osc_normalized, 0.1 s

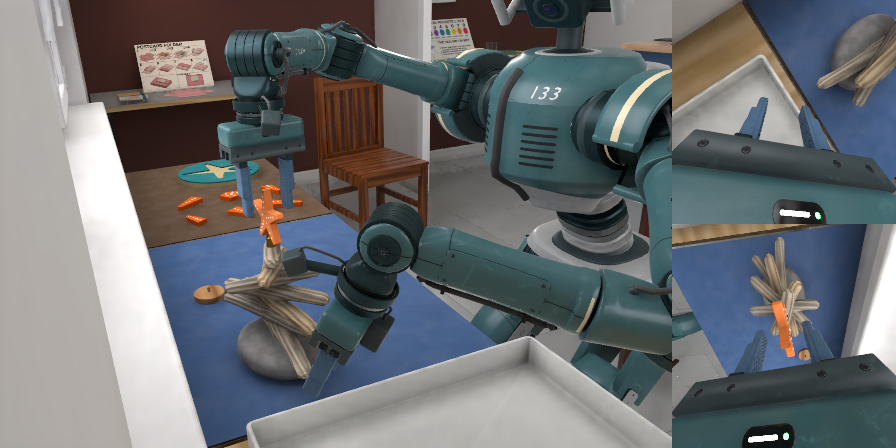R 547 -11 260, 1 1 -100, 99 13 1, 50. L 553 205 111, 31 -30 -90, -70 -71 0, 44. Base. Camera 743 766 538, -33 -87 -37, -93 38 -5

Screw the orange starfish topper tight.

[0.000, -0.009, 0.039, 0.000, 0.000, 0.000, 0.09, 0.000, 0.000, 0.000, 0.000, 0.000, 0.000, 0.19, 0.000, 0.000, 0.000]
